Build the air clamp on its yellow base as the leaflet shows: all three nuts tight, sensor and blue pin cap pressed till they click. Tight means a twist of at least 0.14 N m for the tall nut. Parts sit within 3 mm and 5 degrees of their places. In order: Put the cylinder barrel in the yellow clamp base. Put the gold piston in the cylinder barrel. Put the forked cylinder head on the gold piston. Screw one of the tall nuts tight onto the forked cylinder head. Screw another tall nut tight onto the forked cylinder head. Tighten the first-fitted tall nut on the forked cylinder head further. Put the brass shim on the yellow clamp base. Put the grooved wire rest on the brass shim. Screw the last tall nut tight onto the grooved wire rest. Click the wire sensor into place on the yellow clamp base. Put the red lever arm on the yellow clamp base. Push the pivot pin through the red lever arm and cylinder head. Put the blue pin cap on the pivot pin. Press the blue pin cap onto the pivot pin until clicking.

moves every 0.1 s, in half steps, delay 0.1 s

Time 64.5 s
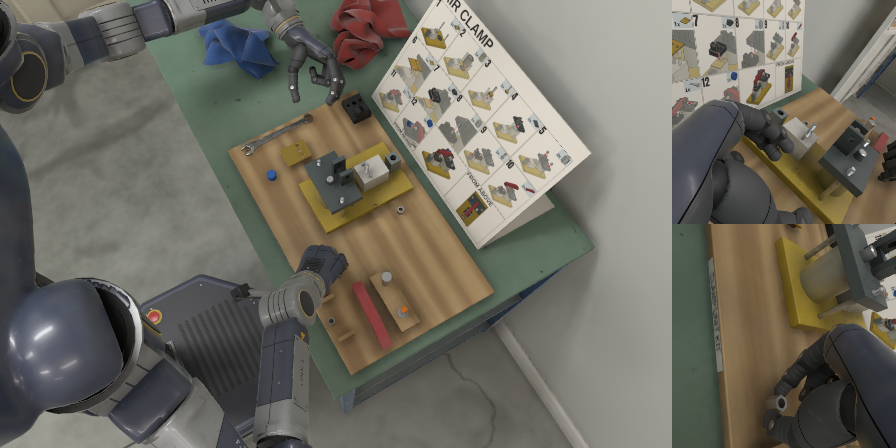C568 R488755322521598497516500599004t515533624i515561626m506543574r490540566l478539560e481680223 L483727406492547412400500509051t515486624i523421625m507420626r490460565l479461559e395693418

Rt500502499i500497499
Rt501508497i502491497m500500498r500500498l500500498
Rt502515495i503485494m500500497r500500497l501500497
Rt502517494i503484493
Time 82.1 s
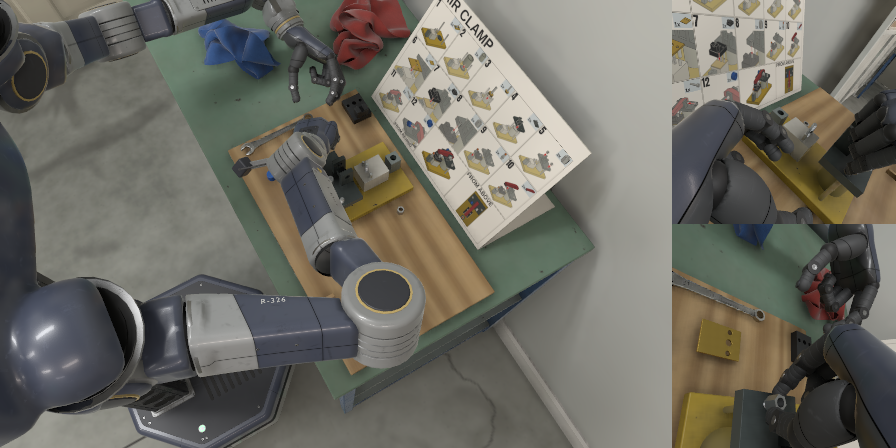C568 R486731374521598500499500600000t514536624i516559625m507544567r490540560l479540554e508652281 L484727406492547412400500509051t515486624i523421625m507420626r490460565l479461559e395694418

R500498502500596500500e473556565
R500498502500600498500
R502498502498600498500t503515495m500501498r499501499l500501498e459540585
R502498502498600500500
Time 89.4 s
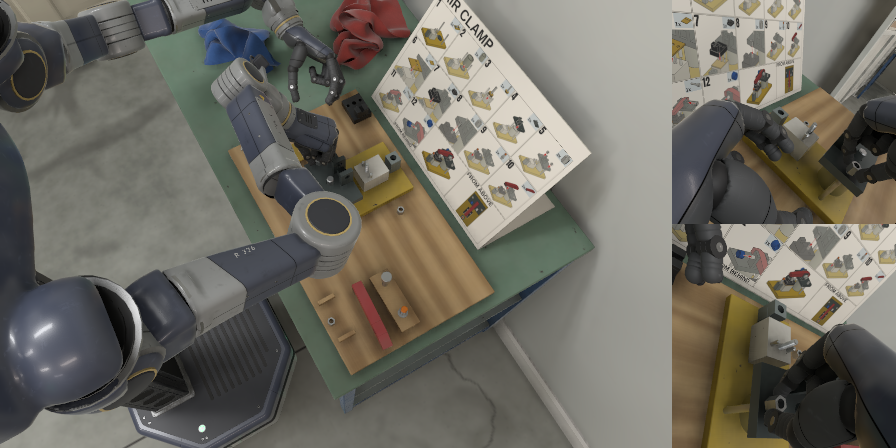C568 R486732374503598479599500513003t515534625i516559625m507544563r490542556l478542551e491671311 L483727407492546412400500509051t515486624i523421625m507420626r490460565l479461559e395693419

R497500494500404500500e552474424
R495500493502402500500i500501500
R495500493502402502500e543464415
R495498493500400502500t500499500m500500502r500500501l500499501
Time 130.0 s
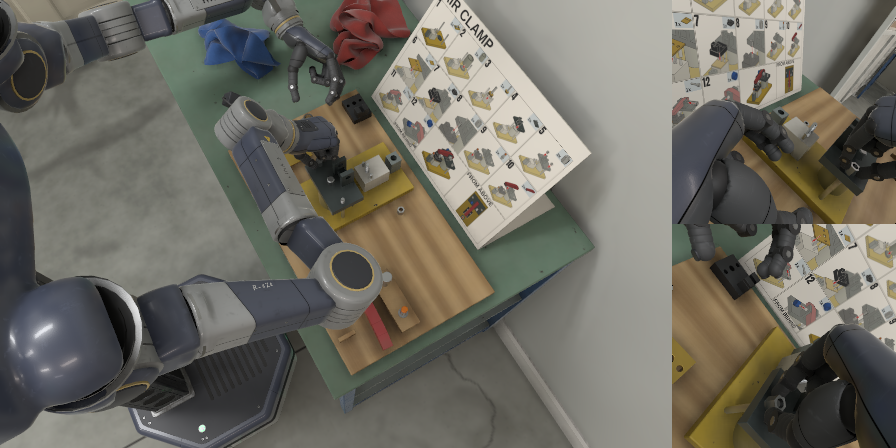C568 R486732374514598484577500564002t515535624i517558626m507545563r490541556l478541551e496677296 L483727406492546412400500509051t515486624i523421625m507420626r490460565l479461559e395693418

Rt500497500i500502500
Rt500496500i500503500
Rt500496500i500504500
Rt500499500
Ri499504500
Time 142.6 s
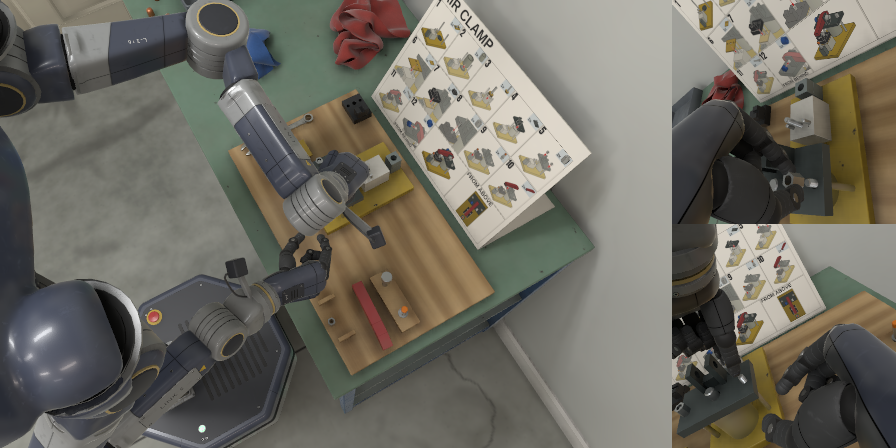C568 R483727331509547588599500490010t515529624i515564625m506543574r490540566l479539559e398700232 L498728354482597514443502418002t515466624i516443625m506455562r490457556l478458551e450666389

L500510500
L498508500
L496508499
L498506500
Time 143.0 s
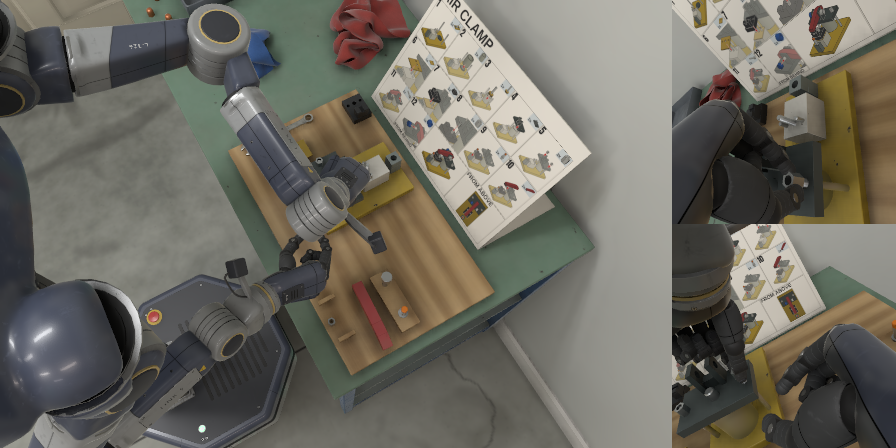C568 R483727331509547588599500490010t515529624i515564625m506543574r490540566l479539559e398700232 L498731354482597515443502418002t515466624i516443625m506455562r490457556l478458551e450667388

hold
R498498500 L498500500
Lt503485495
L498500500500506500500
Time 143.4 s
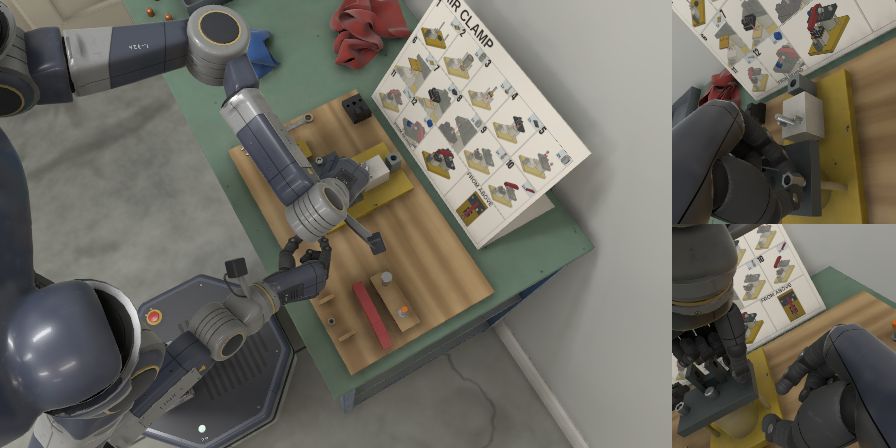C568 R483727331509547588599500490010t515529624i515564625m506543574r490540566l479539559e398700232 L498731354482597515443502418002t515466624i516443625m506455562r490457556l478458551e450668388

L496500497500542498500e490488533
L496500497498580498500
L494500497498596500500e466470578
L494500497500598500500
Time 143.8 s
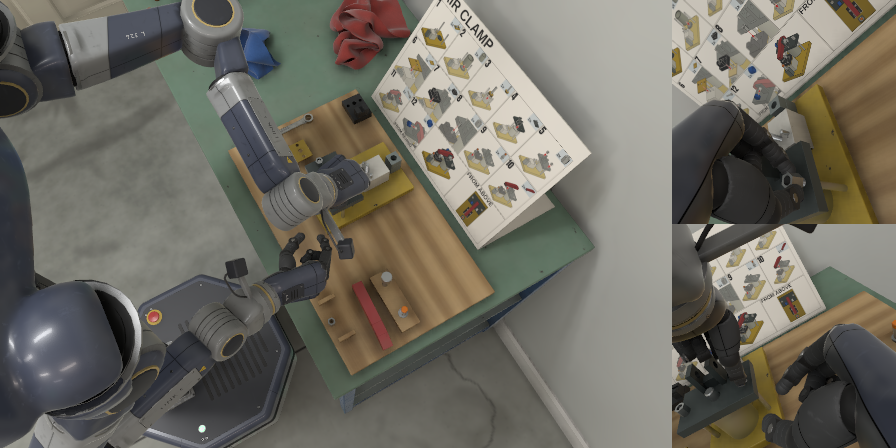C568 R483727331509547588600500490010t515529624i515564625m506543574r490540566l479539559e399700232 L498731353490597521415502447002t515466624i516443625m506455562r490457556l478458551e447665395

L494502499500598500500e451460580
L494502499498598500500
L492502499498598502500e447448566
L492502501498596502500e460430547
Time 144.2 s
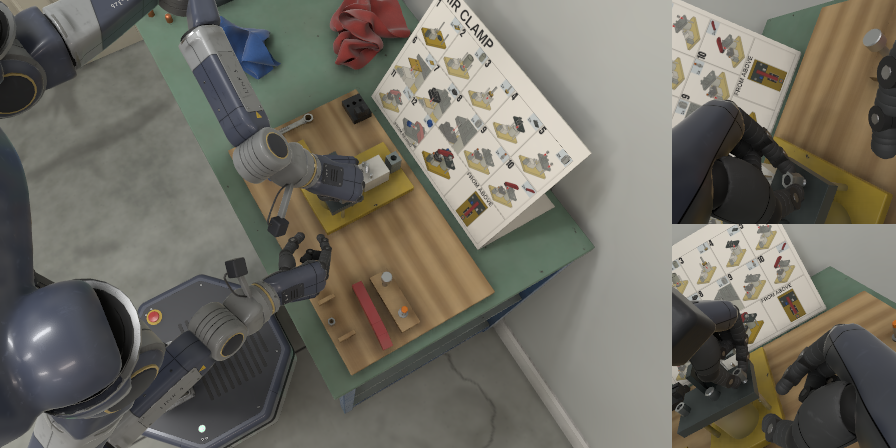C568 R483727331509547588600500490010t515529624i515564625m506543574r490540566l479539559e399700232 L498731353507597522402502520002t515466624i516443625m506455562r490457556l478458551e437657413

L494502501498580500500e479430525
L494502501498560500500
L492502499498552502500e522408471
L494504499500546502500e543384435
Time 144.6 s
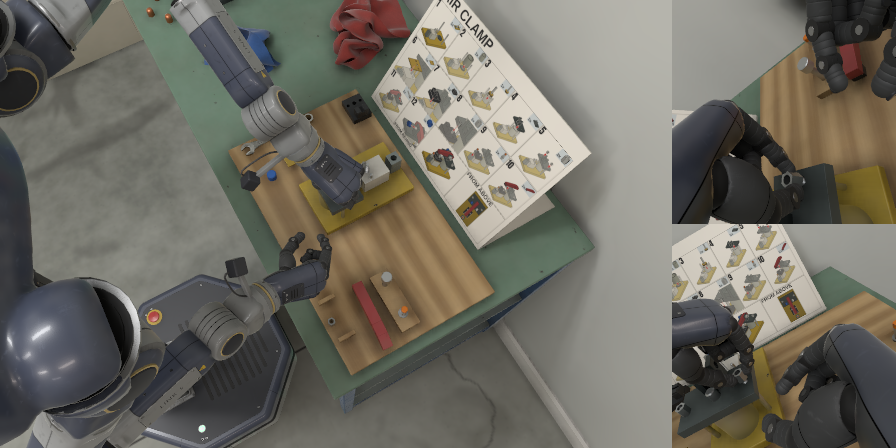C568 R483727332509547588599500490010t515529624i515564625m506543574r490540566l479539559e398700233 L497732353518597515428502570002t515465623i516443625m506455562r490457556l478458551e432642419

L498502500500532500500t505486495
L500498500498518498500
L502496500498514498500e517470462
L500498500500514500500e508490485
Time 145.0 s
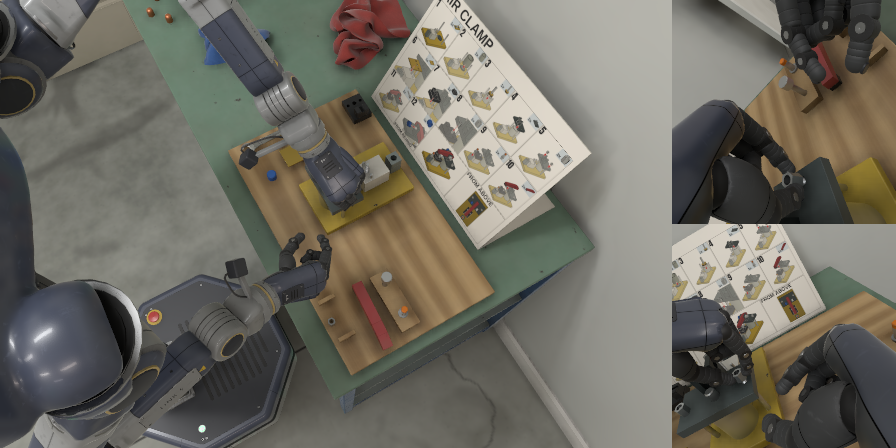C568 R483727331509547588599500490010t515529624i515564625m506543574r490540566l479539559e398700232 L497731353522597510446503584002t516465624i516443625m506455562r490457556l478458551e440622405

L498500500500514502500
L498500500500514502500e503498496
L498500500500514500500
L498500500500514500500
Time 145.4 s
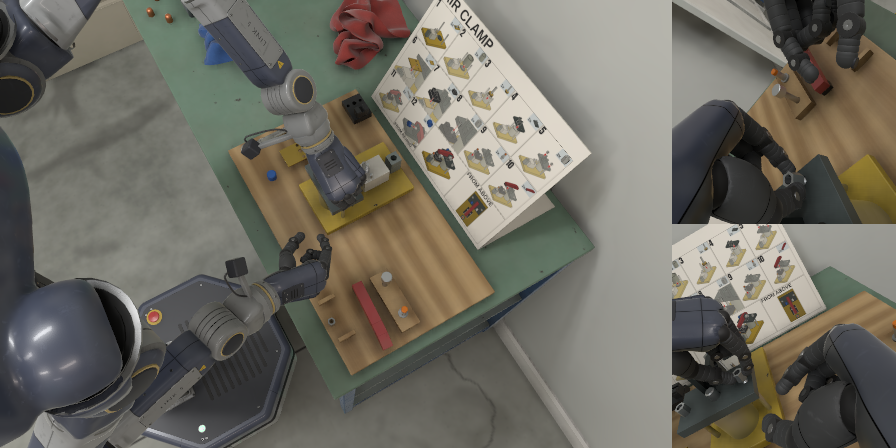C568 R483727331509547588599500490010t515529624i515564625m506543574r490540566l479539559e398700232 L497731353521597508456502590002t517465624i516443625m506455562r490457556l478458551e441620403

L498500500500516500500t500485495e502504500
L496500499500516500500
L496500499500514500500
L498500500500514498500
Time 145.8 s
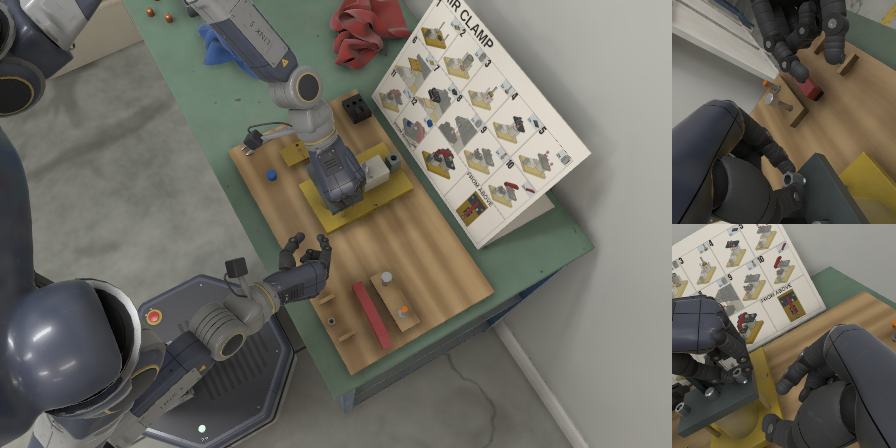C568 R483727331509547588599500490010t515529624i515564625m506543574r490540566l479539559e398700232 L497732353522597505467502594002t516465623i516443625m506455562r490457556l478458551e441621403

L498500500500514498500e499508504
L498500500500508500500
hold
hold
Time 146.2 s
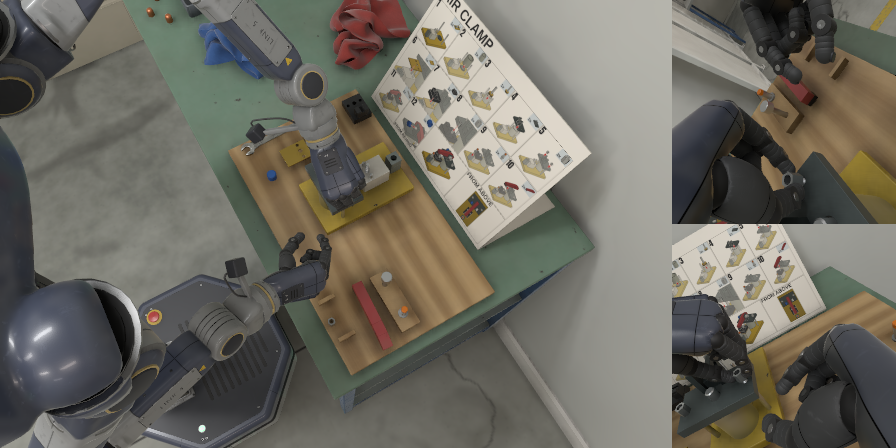C568 R483727331509547588599500490010t515529624i515564625m506543574r490540566l479539559e398700232 L497732353523597504474503597002t516465624i516443625m506455562r490457556l478458551e441622403

Lt501487496i502514495
Lt501494498i501506498
Lt500501500i500499500
Lt500502500i500498500
Lt500503500i500497500
hold
Li500499500
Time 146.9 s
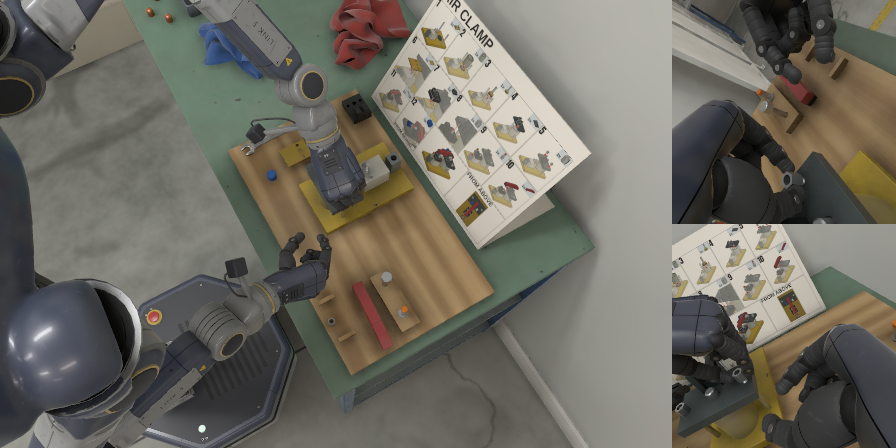C568 R483727331509547588599500490010t515529624i515564625m506543574r490540566l479539559e398700232 L497732353523597504474502596005t516468624i516440625m506455562r490457556l478458551e441622403

Li500498500m500500502r500501502l500501501
Lt499500500i499498500m500503505r500502506l501502505
L498498500t499501501i499498500m500503506r500501505l500501504
Lm500501508r500501503l501502504
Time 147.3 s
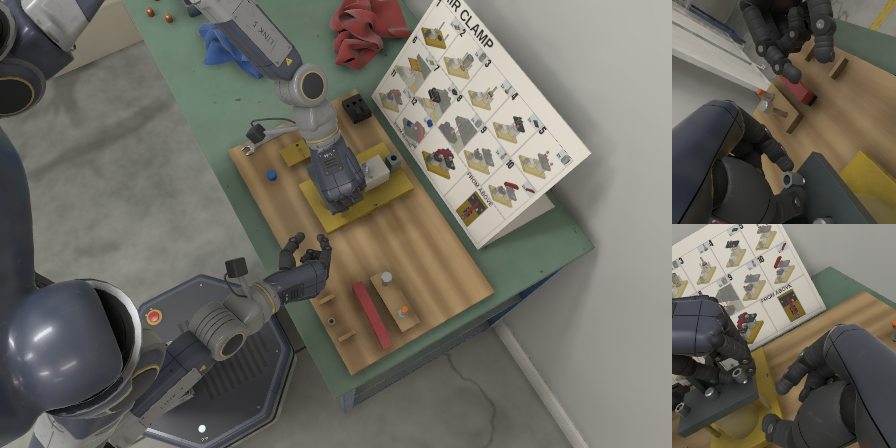C568 R483727331509547588599500490010t515529624i515564625m506543574r490540566l479539559e398700232 L497732353523597504474503596007t516469624i516438625m506456566r490459559l478460554e441622403

Li500499500r500500502l501501504
L498498500502470502500m500499504r500500502l501501504e495498505
L500498498503430504500m500500502r500500502
L501496496501408504500m500500502r500500502
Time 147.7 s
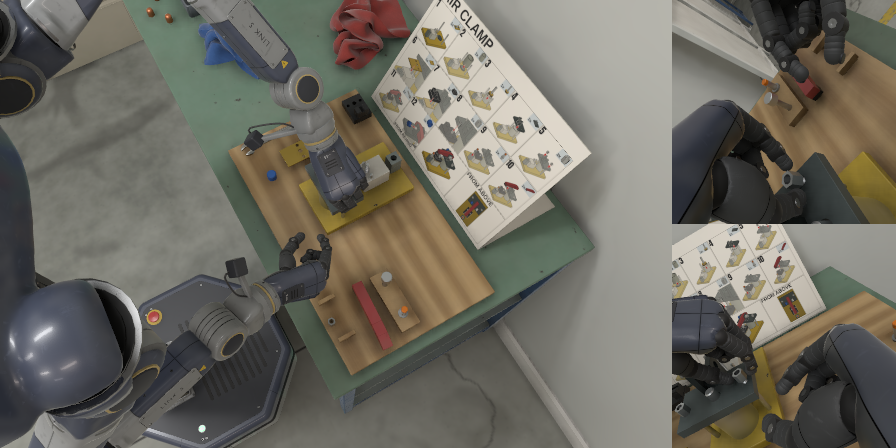C568 R483727331509547588600500490010t515529624i515564625m506543574r490540566l479539559e398700232 L497732353520598508458501591009t515470625i516436625m507457572r490459563l479461558e441621404

L499498496502404502500r500500502l500500501
L498500498502402500500r500500502e514544504
L500500498500402500500e517574508
L500502498500402500500r500501501e525586495
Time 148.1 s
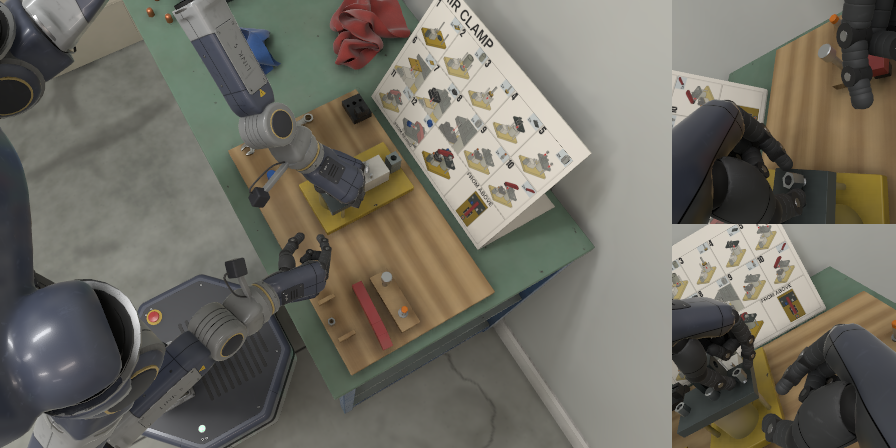C568 R483727331509547588599500490010t515529624i515564625m506543574r490540566l479539559e398700232 L498731353508598519408500539009t515470625i516436625m507457574r490459565l478461559e442625404

L502502500502402500500
L502500500502402500500e542548443
L500498498502402500500
L500500498502402500500e535538432
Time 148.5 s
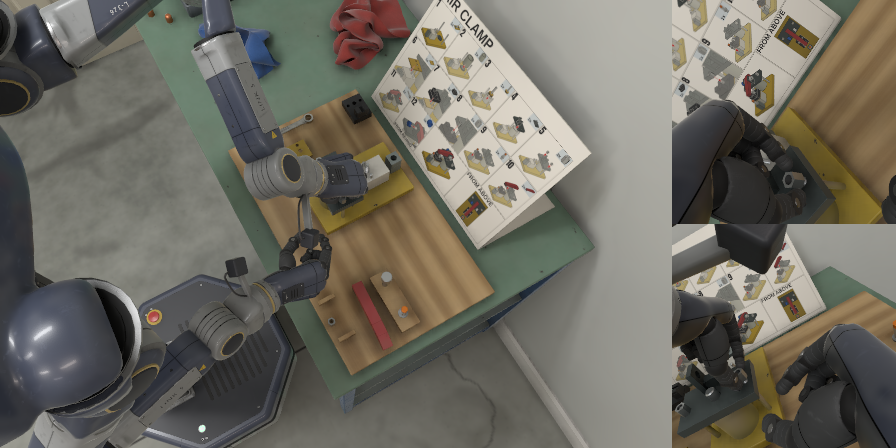C568 R483727332509547588599500490010t515529624i515564625m506543574r490540566l479539559e399700232 L498731354493598519406500465009t515470625i516436625m507457574r490460566l478461560e449639398

L500502500502404500500
L500500500500432500500
L498500500500472502500
hold
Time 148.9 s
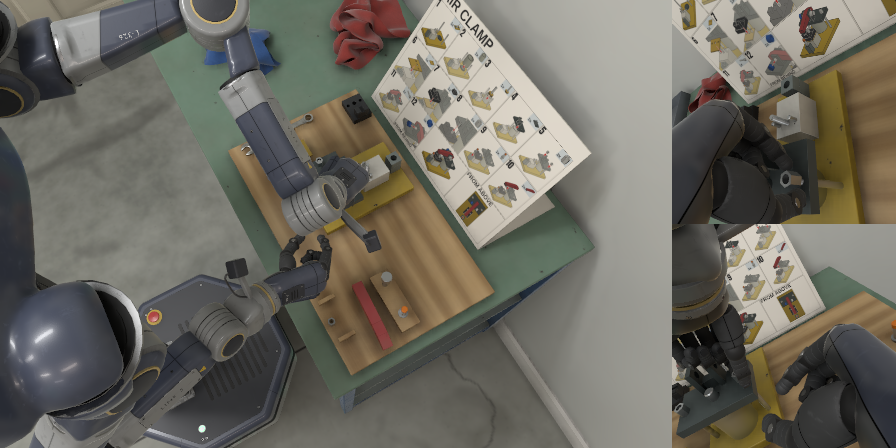C568 R483727331509547588599500490010t515529624i515564625m506543574r490540566l479539559e398701232 L498732353483598512441499419009t515470625i516436625m507457574r490460566l478461560e454647386

hold
L496498501500502498500t500498500i500501500
L496496503500504498500t500494500i500504500
hold
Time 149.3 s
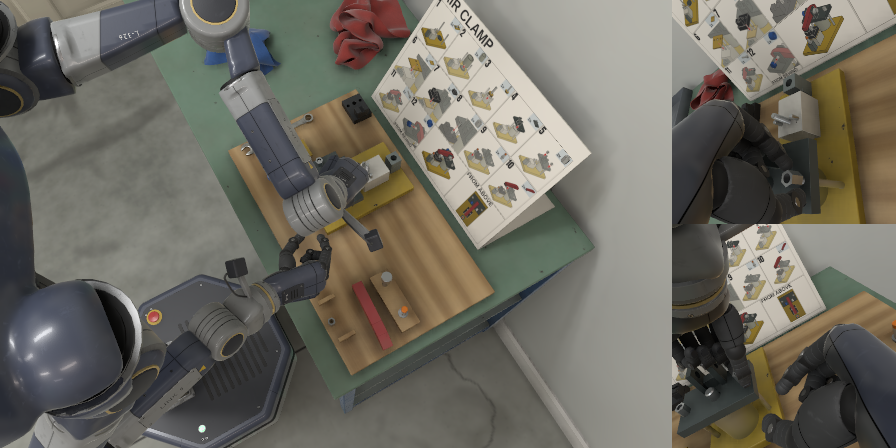C568 R483727331509547588600500490010t515529624i515564625m506543574r490540566l479539559e398700232 L498731353483598512441500420008t515469625i516437625m507457574r490460566l478461560e454647386

L498498502500508500500t500495500i500505500
L496500499500540500500t500500499i500505500e491480523
L496500499500576500500t500498499i500501500
L494500499500592500500t500492498i501506498m500500499r500500499l500500499e472464559
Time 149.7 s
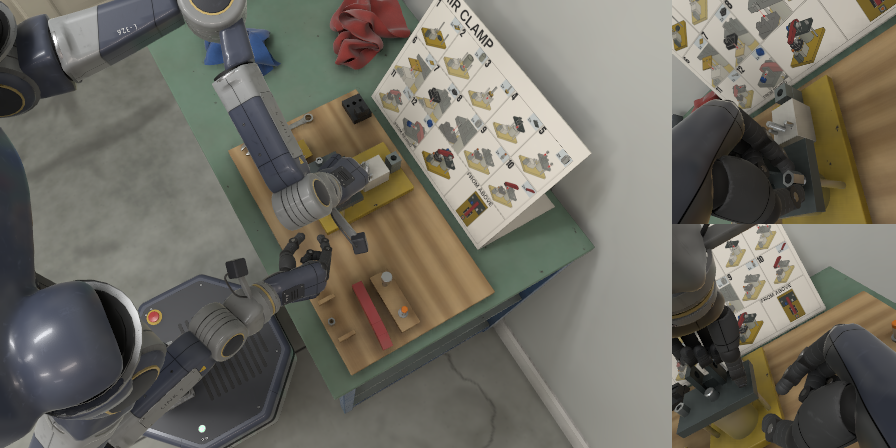C568 R483727331509547588600500490010t515529624i515564625m506543574r490540566l479539559e399700232 L498731354486598516424500435003t515466625i516441626m507457574r490460566l478461560e453645389

L494500499500596500500t501485496i502511496m500500497r500500497l501500497e466460562
L494498499500598500500t501482494i503515494e459460563
L494498501498598500500m500500497r500500497l501499497e454462563
L496500501498598500500i502516494m500500497r500500497l501499497
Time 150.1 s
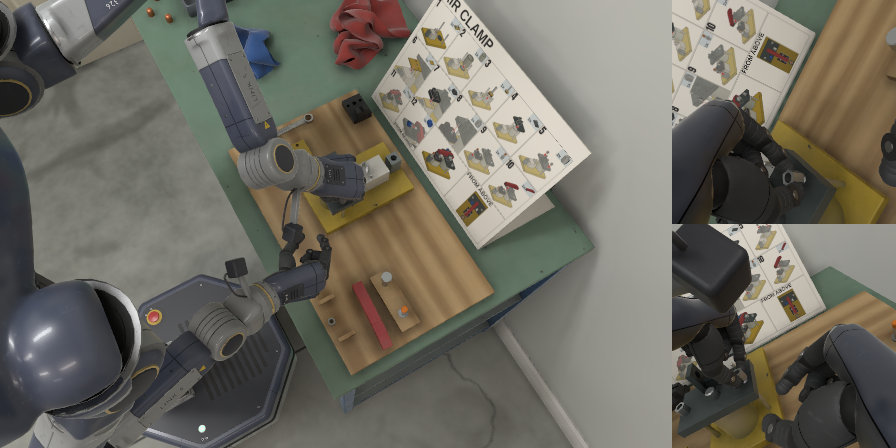C568 R483727331509547588600500490010t515529624i515564625m506543574r490540566l479539559e399700232 L497731353500598522400499503000t516464624i516441625m507457571r490460563l479461557e447637401

L496500501498598500500m500500497
L496500501498594500500m500500497r500500497l500500498
L498500502498588500500t501485495m500500497r500499497l500500498
L500496500498572498500e517436448
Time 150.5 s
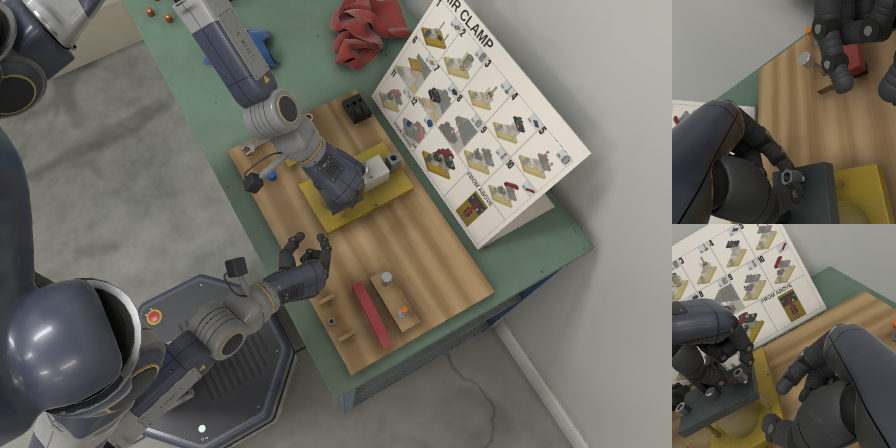C568 R483727332509547588600500490010t515529624i515564625m506543574r490540566l479539559e399701232 L497732354514598516427499569000t515463624i516441625m507456568r490460560l479460554e439627409

L500496500498552498500i503516494m500500497r500499498l500499498e512476471
L498498500500540502500e505498493
L498498500500536502500
L498498500500538500500t501484494m500499498r500499499l500499499
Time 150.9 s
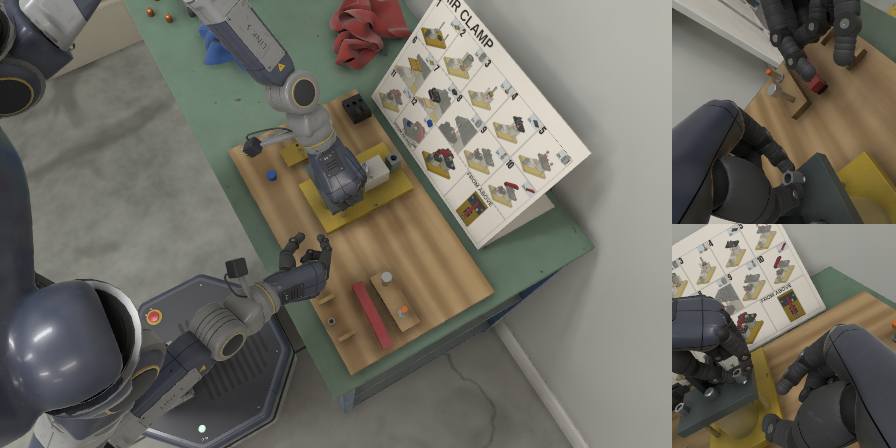C568 R483727331509547588599500490010t515529624i515564625m506543574r490540566l479539559e398700232 L497731354519598509460499592000t515464624i516441625m507456565r490459557l478459552e441620402

L498498500500530500500
hold
L498498500r500499499
hold
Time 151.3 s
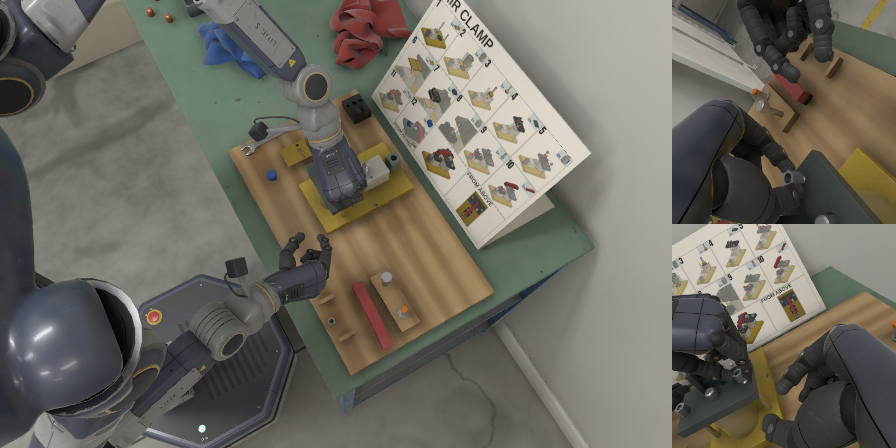C568 R483727331509547588599500490010t515529624i515564625m506543574r490540566l479539559e398700232 L497732354520598506476499597001t515464624i516441625m507455563r490458556l478459551e442621401

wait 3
L498498498
hold
hold
Lt501488496i502511496e497506508
L496498497500490500500t500496499i500504499
L497498496500456500500t500501500i500499500
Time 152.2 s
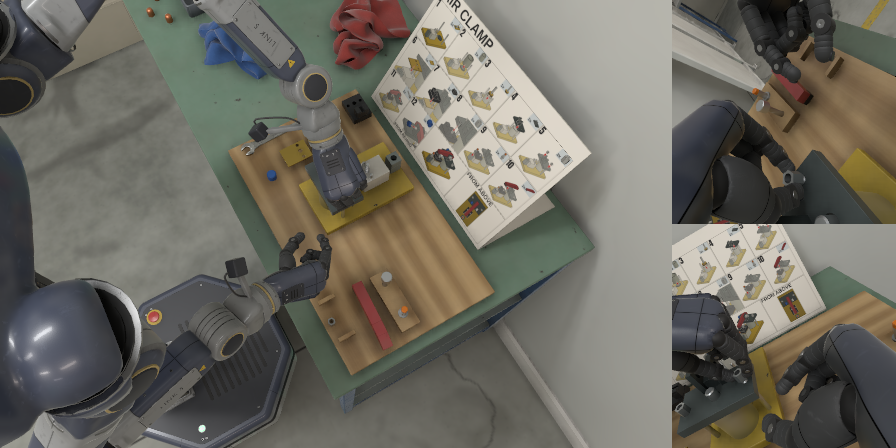C568 R483727331509547588600500490010t515529624i515564625m506543574r490540566l479539559e398700232 L497732354520598506474499597001t515465624i516442625m507455563r490458556l478459551e442621402

L499496496500422498500t500502500i499498500
L501496496500406498500t501503500i500496500
L501498496500402500500e507528505
L501502496500404500500e513556512
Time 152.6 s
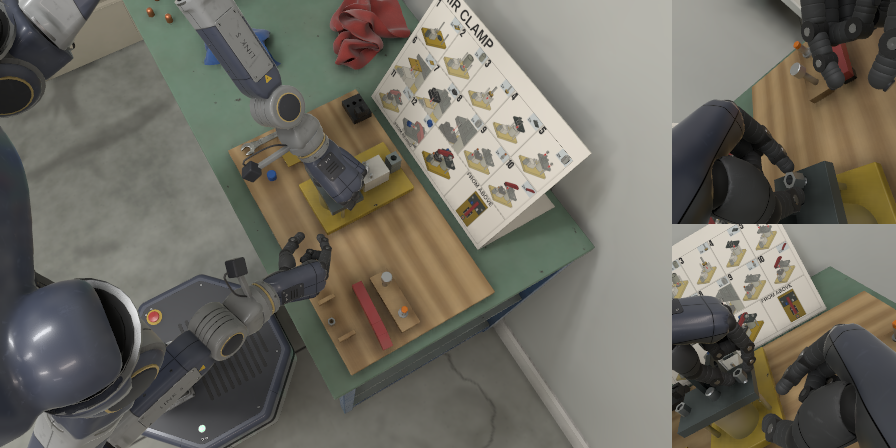C568 R483727331509547588600500490010t515529624i515564625m506543574r490540566l479539559e398700232 L498731353514598516425500566007t514469625i516439625m507455563r490458556l478459551e441620402

L498502500502406500500t501500499e517576510
L500500500502404500500m500500502r500501502l500501501
L500500500502402500500t500501500i499500500r500501504l500501503
L502500500502402500500i499499500m500501507e543538437
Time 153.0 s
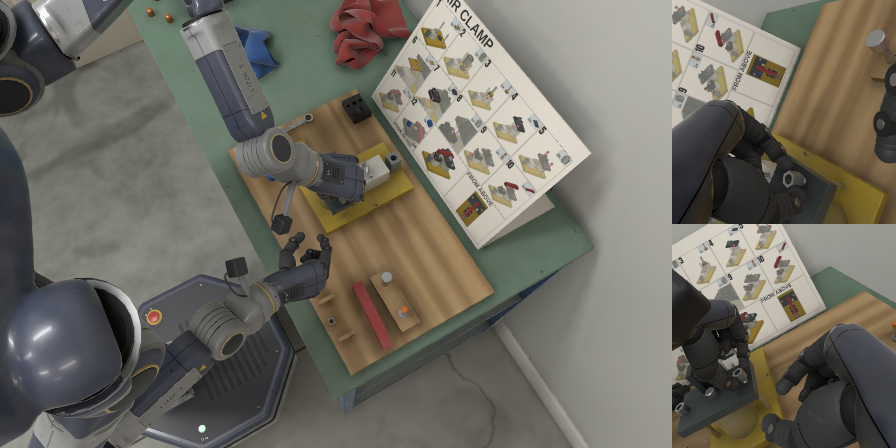C568 R483727332509547588599500490010t515529624i515564625m506543574r490540566l479539559e399700232 L498731353499598521400500498008t515469624i516437625m507455564r490458557l478459552e445633403

L502500500502402500500m500501504r500501507l501502506
L502498500502402500500m500503505r500501505l500500503e533540436
L500500502500406500500m499501504r500501505l500500503
L498500502500440500500l500500502
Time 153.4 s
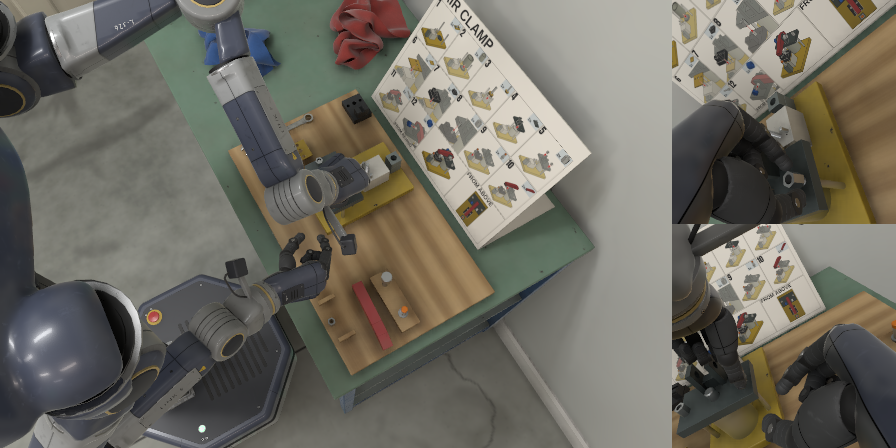C568 R483727331509547588599500490010t515529624i515564625m506543574r490540566l479539559e398700232 L498731353485598515428500431008t515470625i515436625m507458570r490460564l478460557e453642390

L496500501502478500500l500500502
Lm500499502l501501502
L498498500
Lt500496500i500503500m500499502
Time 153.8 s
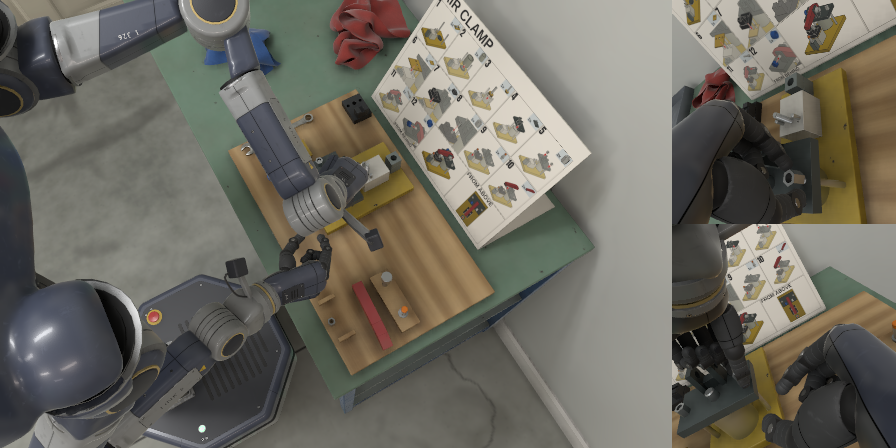C568 R483727331509547588599500490010t515529624i515564625m506543574r490540566l479539559e398700232 L498731354483598512442500419009t515470625i515436625m506457573r490460566l478461559e455646385

L498500500500502500500t500494500i500505500
L498500502500504500500
Lt500495500i501505500
L498498502500506500500t500498499i500503499
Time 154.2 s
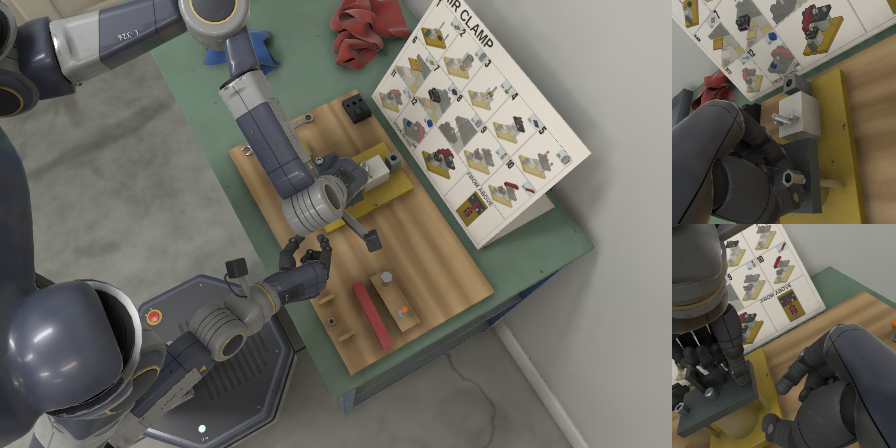C568 R483727331509547588599500490010t515529624i515564625m506543574r490540566l479539559e398700232 L498731353483598513440500420003t515466625i515440626m506457574r490460566l479461560e454646385

L498498500500536500500t500492497i501508497m500500499r500500499l500500499e494482517
L496500499500572500500t501486495i502513495m500500497r500500497l500500497e482462542
L494500499498592500500t502483494i503515494l501500497
L494498499498598500500i502514495m500500497r500500497e465462564
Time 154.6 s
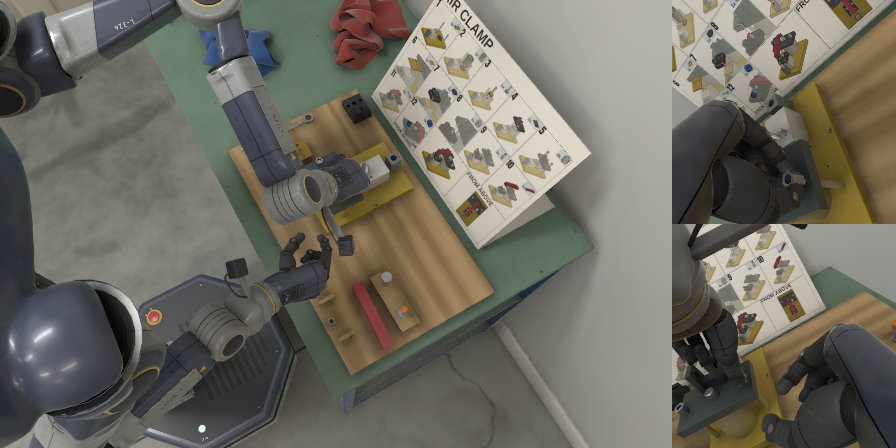C568 R483727331509547588600500490010t515529624i515564625m506543574r490540566l479539559e399700232 L498731353488598518415500447001t515465624i516442625m506456573r490460564l479461558e453642390

L494498499498598500500m500500497r500500497l501499497
L494498499498598500500t501485495m500500497e456468563
L494498499498598500500m500500497r500500497e449480566
L494500499498598500500m500500497r500500497l500500498
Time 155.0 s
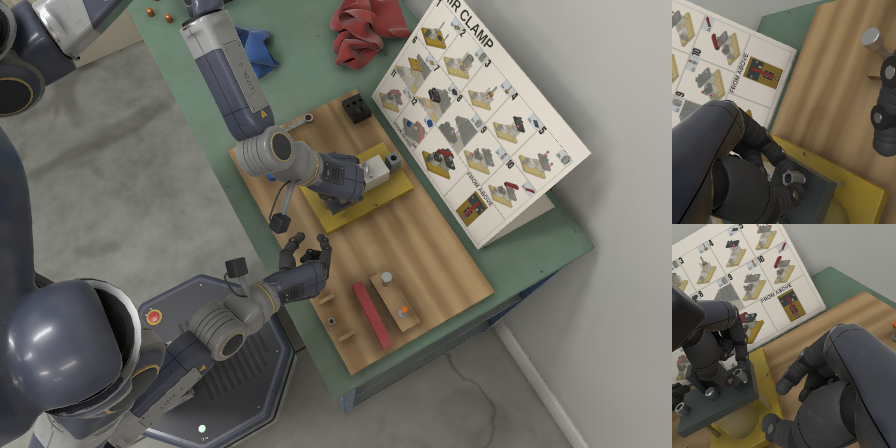C568 R483727331509547588600500490010t515529624i515564625m506543574r490540566l479539559e399700232 L497731353503598521402499520000t516464624i516441625m506456569r491460561l479460555e445634404

L496500499498592498500e481442504
L498498502498586498500m500500497r499499498l500500498
L500496500498574500500
L500496498498560500500m500500497r499499499l500499499e512472467
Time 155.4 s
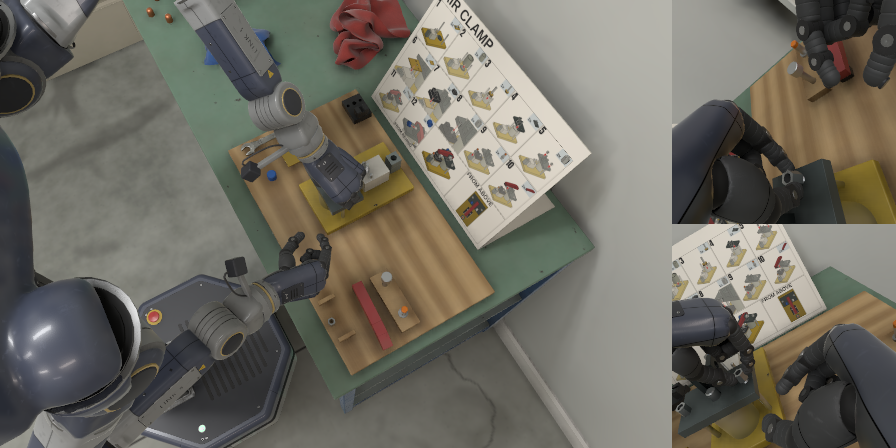C568 R483727332509547588599500490010t515529624i515564625m506543574r490540566l479539559e398700232 L497731354517598514437500578000t515464624i516441625m506456566r490460558l479460552e440623406

L500496500500552500500e505502495
L498498502500550502500m500499498r500499499l500499499
L498498502500536500500
L498498500500516500500
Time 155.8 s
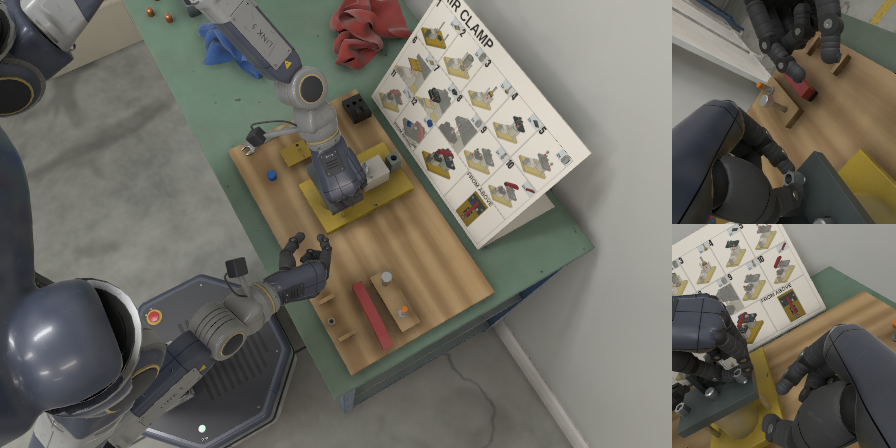C568 R483727332509547588599500490010t515529624i515564625m506543574r490540566l479539559e398700232 L497731354520598506472500596001t516465624i516442625m506455563r490459557l478459551e442620402

Lt501484494r500499499l500499499
hold
Lt500485494i502513495
L498498500498498500500t500493498i501506498
L498498500500496500500t500501500i500501500r500501501l500501501e494506511
